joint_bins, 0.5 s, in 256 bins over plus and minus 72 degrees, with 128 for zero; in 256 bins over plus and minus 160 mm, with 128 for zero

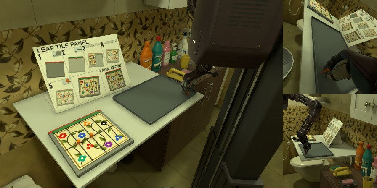R joints -27 78 -89 96 -86 -62 156, 10 -380 41, 0 0 -100, 99 15 0, 6, tips 12 31 105, 20 48 106, 5 50 106, -8 34 51, -18 33 47. Torso joints 927. Base. Camera 229 502 577, 3 -83 -55, -100 -7 5

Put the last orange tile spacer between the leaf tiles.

128 135 129 143 133 129 119 0 128 128 128 128 128 128 128 128 128 128 128 128 128 128 128 128 128 128 128
